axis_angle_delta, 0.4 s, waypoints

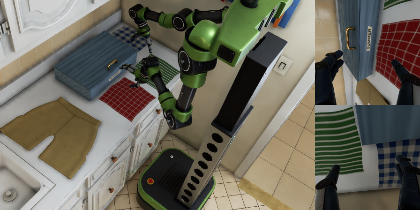R 637 -239 112, 0 0 -100, 100 0 0, 126, tips 0 -75 146, 12 74 147, -12 74 147. L 506 64 144, 79 1 -62, -62 0 -79, 114, tips 0 66 146, 12 -65 147, -12 -65 147. Base. Camera -259 1169 1539, 28 -58 -77, -79 -59 15

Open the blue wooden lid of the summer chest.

right position: 0.0 0.0 0.0; rotation: 0.08 -1.00 0.02 0.1
left position: -0.8 -2.4 -0.1; rotation: -0.07 -0.99 -0.12 3.0; gripper: 10.2; thumb: 0.0 -0.4 0.0; index: 0.0 0.3 0.0; middle: 0.0 0.3 0.0
